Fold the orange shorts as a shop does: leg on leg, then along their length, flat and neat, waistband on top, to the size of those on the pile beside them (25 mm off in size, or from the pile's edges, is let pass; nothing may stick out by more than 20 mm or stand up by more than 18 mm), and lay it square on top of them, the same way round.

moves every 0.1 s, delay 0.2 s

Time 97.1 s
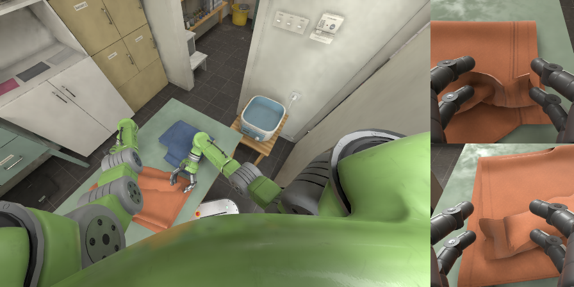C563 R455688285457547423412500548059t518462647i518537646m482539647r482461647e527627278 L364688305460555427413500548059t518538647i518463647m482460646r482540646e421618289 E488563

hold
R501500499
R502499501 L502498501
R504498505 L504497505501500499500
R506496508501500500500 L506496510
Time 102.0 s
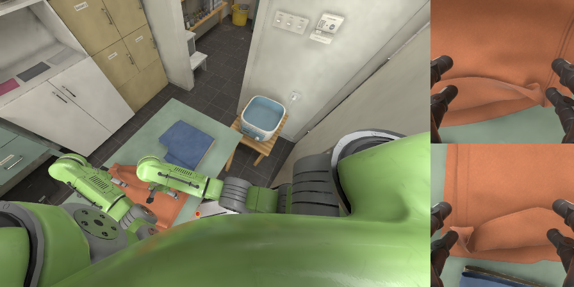C563 R440684277496599486403500524106t518439647i518561647m482560647r482439647e516622264 L374683287501600501411500545103t518560647i518440647m482440647r482560647e437634244 E488563

R497506488507496498500e494505493 L500506492507500497500e501501497
R497507489507496499500 L500507493506500498500e503501496
R498512493e499504496 L501511495e502504497
R500516497e497504498 L502515498e501503499
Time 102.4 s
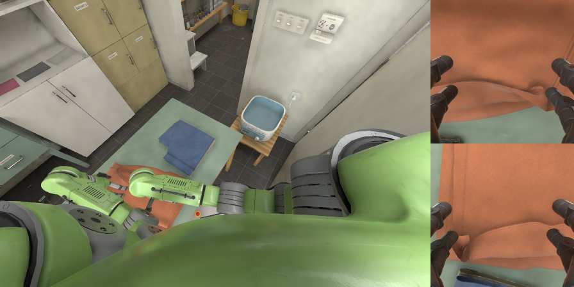C563 R437686272499600496402500518106t518439647i518561647m482560647r482439647e514623262 L374686284506599512411500545103t518560647i518440647m482440647r482560647e438635242 E488563

R501517499500500500500 L502517500
R501516500 L501515500
R501510500 L500509500
L501503499
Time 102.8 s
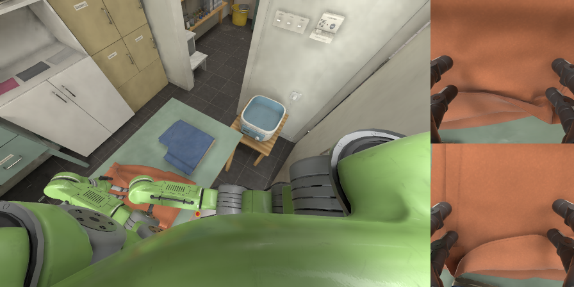C563 R437692271500600500401500516106t518439647i518561647m482560647r482439647e513625260 L374691283507599515411500545103t518560647i518440647m482440647r482560647e439635241 E488563

R501499499
hold
hold
hold
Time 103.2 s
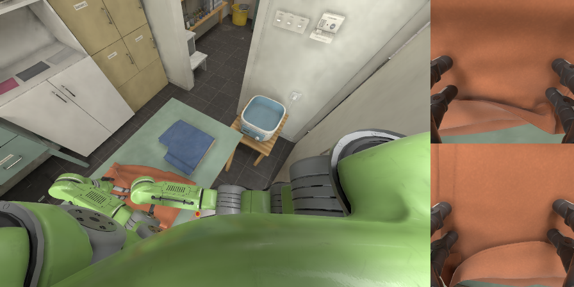C563 R437694271500600500401500516106t518439647i518561647m482560647r482439647e513625260 L374693283507599515411500545103t518560647i518440647m482440647r482560647e439635241 E488563

R503500503500501500500 L503500504500498500500
R505500506500502500500 L504500509500497500500
R507500508500503500500 L505499512500496500500
R507499508500503500500 L506499512501496500500
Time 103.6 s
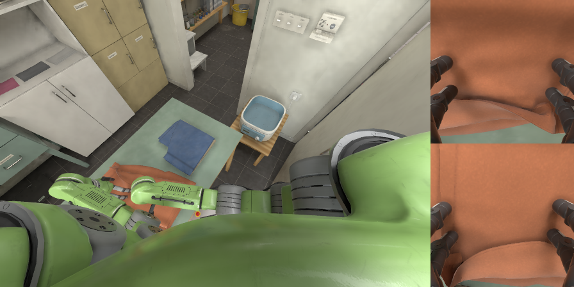C563 R437694271500600500401500516106t518439647i518561647m482560647r482439647e513625261 L374693284507599515410500544103t518560647i518440647m482440647r482560647e439636241 E488563

R507499509500503500500 L506499512501496500500
R507499509501503500500 L505499511500496500500
R507500508501503500500 L505499511500496500500
R506500508500503500500 L506499511500497500500
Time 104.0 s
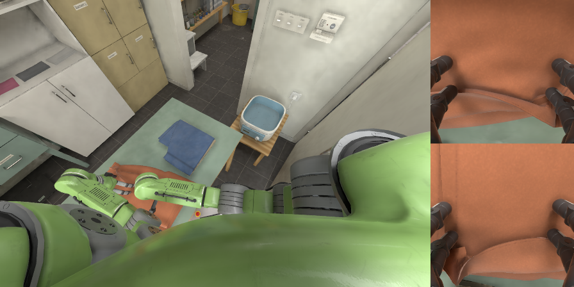C563 R440694275500600500402500521106t518439647i518561647m482560647r482439647e516625262 L376693290506599516408500538103t518560647i518440647m482440647r482560647e439636242 E488563

R506499508500503500500 L506499512501497500500
R507499508500503500500 L506499512501496500500
R507500508500503500500 L506500511500496500500
R507500508500503500500 L505499511500496500500
